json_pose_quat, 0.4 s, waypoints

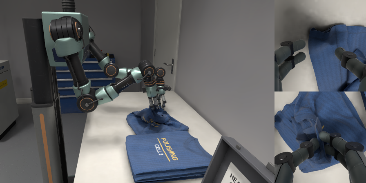R 492 -159 162, 29 27 -92, -26 -90 -34, 0, tips 0 -9 146, 12 6 148, -12 12 145. L 591 95 50, 5 -16 -99, 20 -97 17, 48, tips 0 33 145, 12 -32 147, -12 -32 146. Base. Camera 254 -1120 559, 13 94 -31, 99 -13 2
{"right": {"position": [0.492, -0.159, 0.162], "rotation": [0.158, -0.967, 0.156, -0.124], "gripper": 0.000, "thumb": [0.000, -0.009, 0.146], "index": [0.012, 0.006, 0.148], "middle": [-0.012, 0.012, 0.145]}, "left": {"position": [0.591, 0.095, 0.050], "rotation": [0.084, 0.991, 0.102, 0.017], "gripper": 0.048, "thumb": [0.000, 0.033, 0.145], "index": [0.012, -0.032, 0.147], "middle": [-0.012, -0.032, 0.146]}, "base": [0.000, 0.000, 0.000]}

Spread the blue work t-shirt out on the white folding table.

{"right": {"position": [0.492, -0.158, 0.162], "thumb": [0.000, 0.021, 0.128], "index": [0.012, -0.021, 0.134], "middle": [-0.012, -0.007, 0.137]}, "left": {"position": [0.587, 0.096, 0.031], "rotation": [0.076, 0.992, 0.095, 0.012], "gripper": 0.047}, "base": [0.000, 0.000, -0.001]}
